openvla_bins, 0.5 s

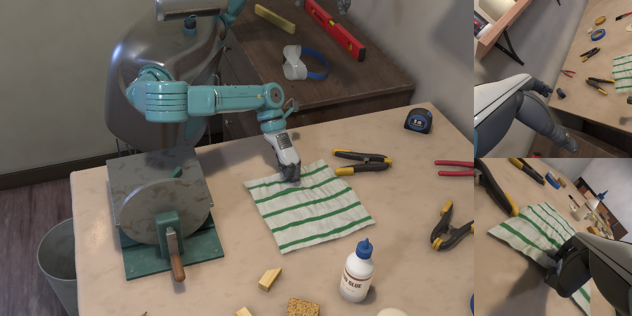R 132 54 1278, 2 76 65, 38 60 -70, 0, tips 18 40 105, 19 55 106, 6 45 63. L 214 -388 1240, 1 74 67, -93 -25 28, 96, tips 15 12 123, 21 -106 124, 4 -106 125. Camera 902, -1 -74 -67

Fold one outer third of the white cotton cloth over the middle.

132 115 101 144 123 134 0 127 130 128 128 128 128 128 128 128 128 128 128 128 128 128 255 128 128 128 128 128 128 128 128 128
